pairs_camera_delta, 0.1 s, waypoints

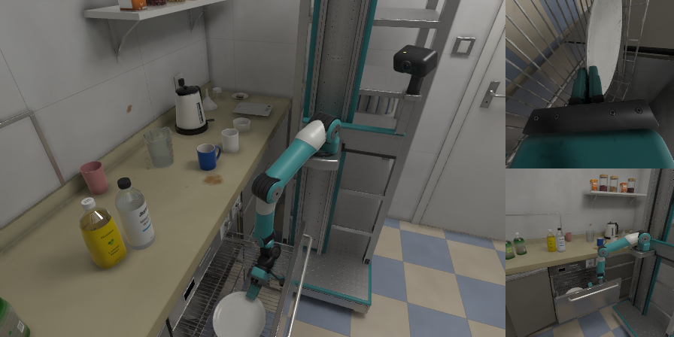R -4 501 1165, -41 86 -31, -26 -43 -86, 4. Camera 1590, 0 -83 -57

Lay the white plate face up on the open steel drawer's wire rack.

position x=+0 y=+4 z=+3 rotation rx=-1.0 ry=-0.2 rz=+0.5 grip=-4
